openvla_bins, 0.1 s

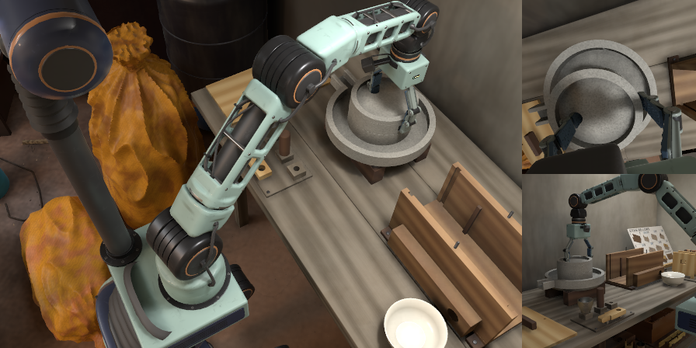R 308 -154 1243, 2 57 82, 48 72 -51, 117. Base. Camera 1070, -2 -59 -81

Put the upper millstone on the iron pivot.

128 126 125 128 128 128 235 128 128 128
